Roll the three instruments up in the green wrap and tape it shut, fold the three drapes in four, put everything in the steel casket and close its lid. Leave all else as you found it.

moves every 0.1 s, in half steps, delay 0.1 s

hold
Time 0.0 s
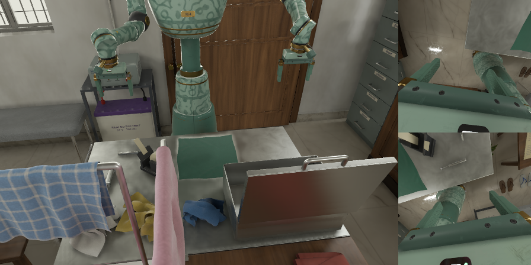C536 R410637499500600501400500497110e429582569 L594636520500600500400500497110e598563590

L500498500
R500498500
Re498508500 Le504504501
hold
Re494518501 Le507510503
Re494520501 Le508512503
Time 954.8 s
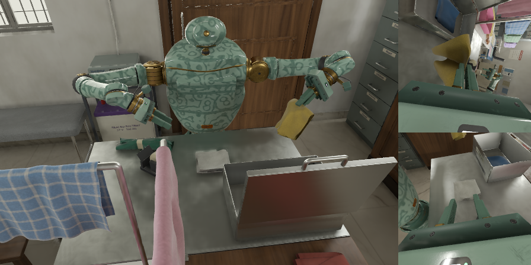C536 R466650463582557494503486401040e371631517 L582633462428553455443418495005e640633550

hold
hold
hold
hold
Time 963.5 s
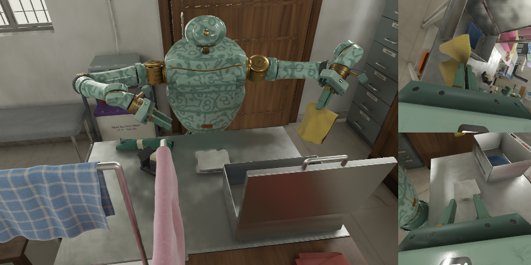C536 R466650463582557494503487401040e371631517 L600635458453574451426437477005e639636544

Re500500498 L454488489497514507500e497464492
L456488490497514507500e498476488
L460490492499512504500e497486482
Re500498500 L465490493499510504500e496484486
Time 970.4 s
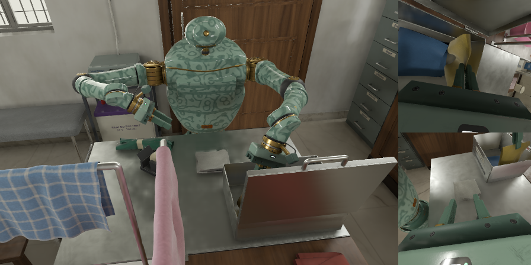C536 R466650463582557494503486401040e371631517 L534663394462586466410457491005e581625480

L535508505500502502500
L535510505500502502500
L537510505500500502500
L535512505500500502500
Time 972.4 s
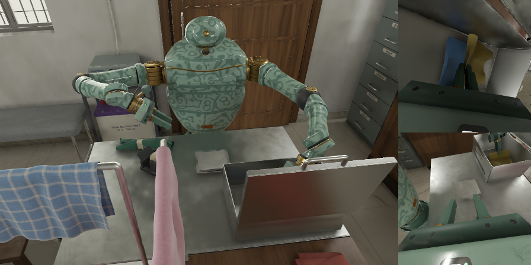C536 R466650463582557494503486401040e371631517 L561685397457584466413452492005e601639487

hold
L502502502
L504506501e499496496
L506510501502500500500
L504508501
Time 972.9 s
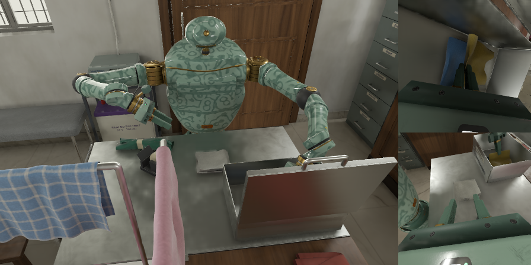C536 R466650463582557494503486401040e371631517 L562686397457584466413452492005e601639487

L505510503
L506508501500500498500
L506508501
L504508501
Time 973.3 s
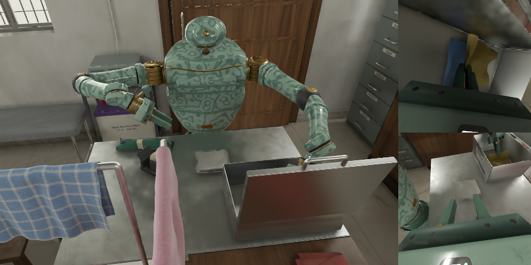C536 R466650463582557494503486401040e371631517 L563688397458584467412453491005e601640487

L504506501
hold
L500498502
hold
hold
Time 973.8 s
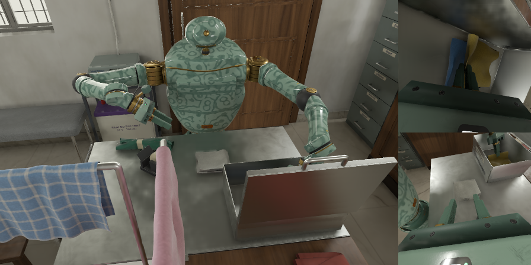C536 R466650463582557494503486401040e371631517 L563689397458584467412453491005e601640487

hold
L500500502500500500510
L500500502500500500507
L502500502
L502500502500500498504
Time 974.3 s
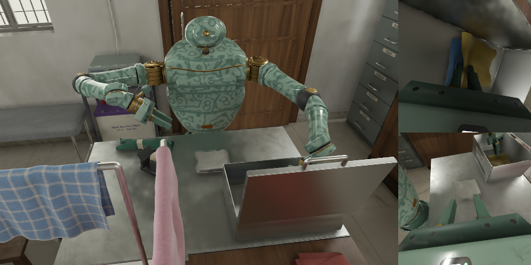C536 R466650463582557494503486401040e371631517 L563689397458584467412453491012e601640487

hold
L502500502500500500506
L506494501
L510488503
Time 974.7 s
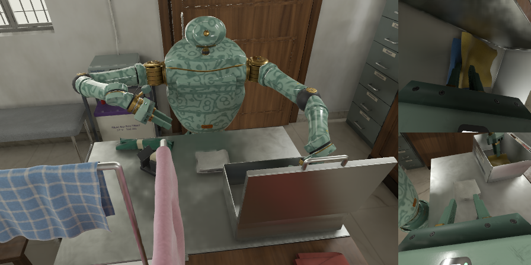C536 R466650463582557494503486401040e371631517 L564690398458585467412453491019e601641487

L511486505
L511486505
L511480505
L511476505500500500503
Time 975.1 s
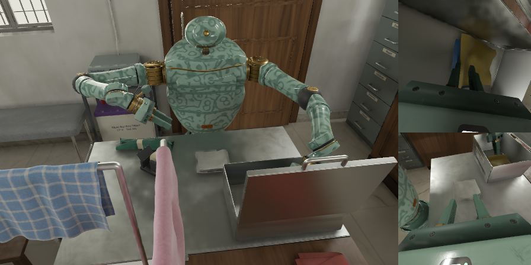C536 R466650463582557494503486401040e371631517 L567687398458585467412453491019e602640488

L509474505
L507472507500500500504
L505462507
L503450510500500500503
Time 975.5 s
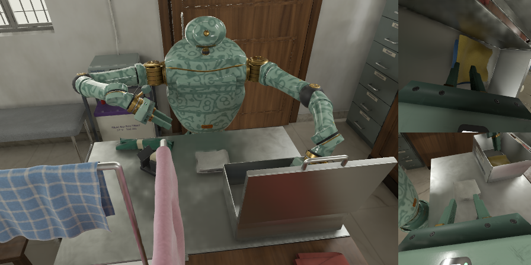C536 R466650463582557494503486401040e371631517 L568682399458585467412453491025e604637489

L501446510
L501446510
L500448514
L495446521500500498504
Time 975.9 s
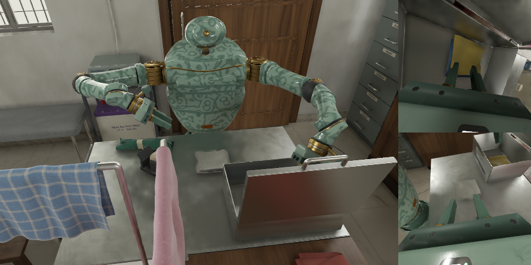C536 R466650463582557494503486401040e371631517 L569670401458585466412453491028e606632490

L493446523e512466510
L493448523
L493448523502502500500
L495452521
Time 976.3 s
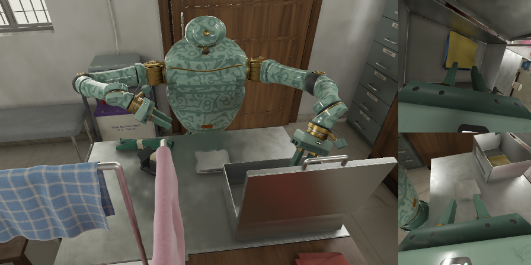C536 R466650463582557494503486401040e371631517 L567658406459585466411454491032e609626493

L498468512
L499488506500500498503
hold
L500500500500500500500
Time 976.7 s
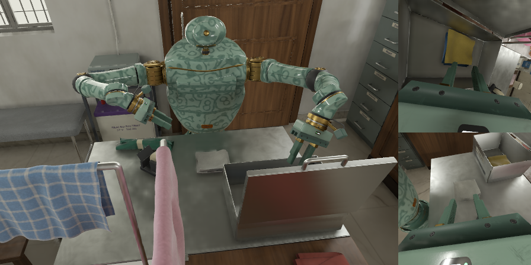C536 R466650463582557494503486401040e371631517 L567653408460586467411455492035e609623494

hold
hold
L485500522499514494500
L472500542499528490506
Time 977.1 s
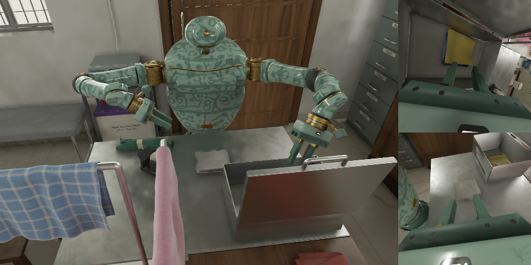C536 R466650463582557494503486401040e371631517 L567653408460586468411456493035e609623494

L467500549498534488500
L467500549498536488503
L466502547498536486500
L468500547500534486503
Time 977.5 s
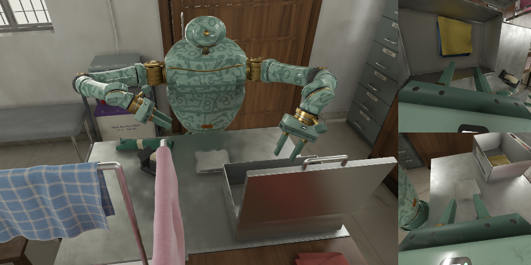C536 R466650463582557494503486401040e371631517 L560653418461589476408464517044e611623495

L467500549500534488500
L467500549498534488503
L468500547498534488500
L468500547500534488500
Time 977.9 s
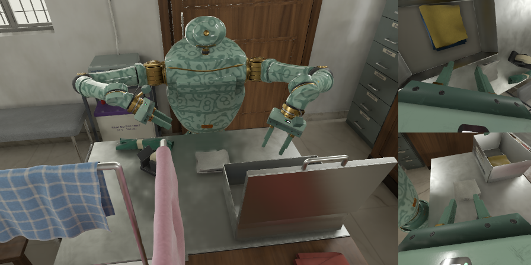C536 R466650463582557494503486401040e371631517 L553654429465592484412474540050e611622496

L466508541500534488500
L462516534498534488505e482492486
L460518528498532488500
L460518528498532488500
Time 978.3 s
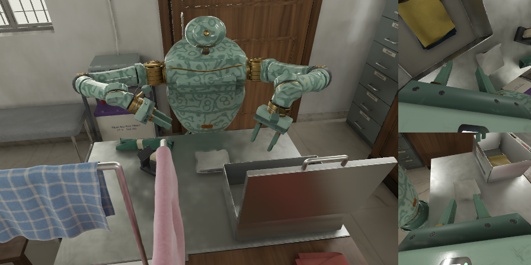C536 R466650463582557494503486401040e371631517 L545656437470595491424482562055e609621494

L462518530498532488500
L464518529498532488505
L462518530498532488500
L462518528498532488500
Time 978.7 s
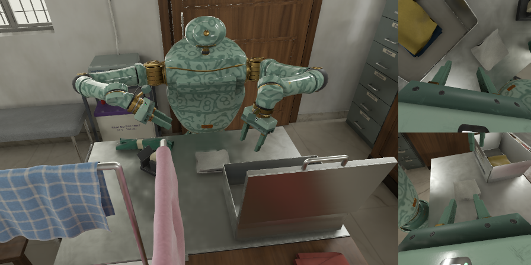C536 R466650463582557494503486401040e371631517 L536660443478597496440489579060e604620491

L462518528498532488500
L462518528498532488504
L462516528498532488500
L464518528498530488500
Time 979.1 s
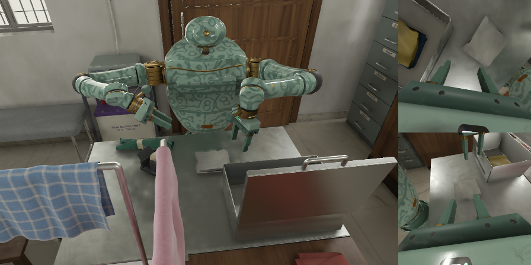C536 R466650463582557494503486401040e371631517 L528665449486599499460495592064e598621487

L465528523498526488500
L469538521499524490503
L470542518499522492500
L472542518499520492500
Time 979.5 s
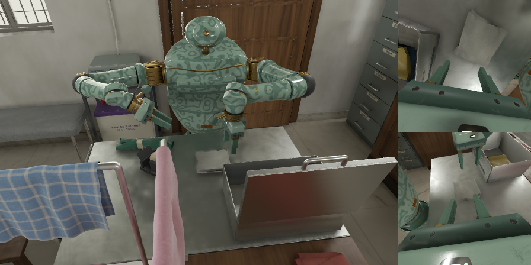C536 R466650463582557494503486401040e371631517 L520672454494600500479499598067e591622483

L472542518499520492500
L472538518499520494500
L483524511499512496500
hold
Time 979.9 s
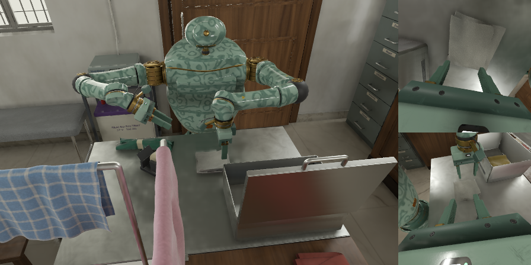C536 R466650463582557494503486401040e371631517 L514680457500600500493500600067e584627480

hold
L500498502
L500502502
L499520504
L497538507
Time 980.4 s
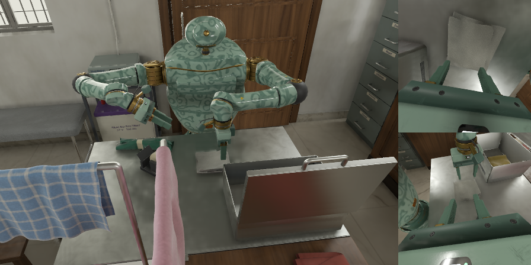C536 R466650463582557494503486401040e371631517 L514681457500600500494500600067e584628480

L495546507
L495544507
L497534505
L498522502
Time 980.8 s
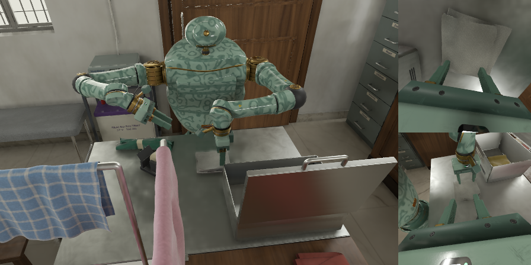C536 R466650463582557494503486401040e371631517 L513690458500600500494500600067e583634479

L500516500
L502514502
L502508502
L500502500
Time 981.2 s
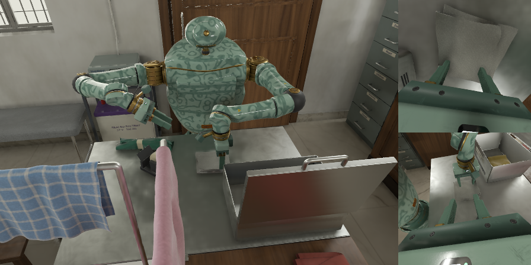C536 R466650463582557494503486401040e371631517 L513695459500600500494500600067e583637479

hold
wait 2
L500500502
L500502502500502500500
L500504502
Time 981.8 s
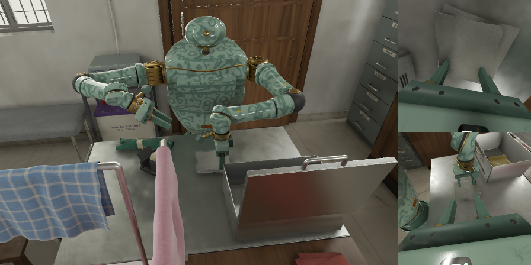C536 R466650463582557494503486401040e371631517 L513695459500600500494500600067e583637479

L500504500
hold
L500502502
L500504502
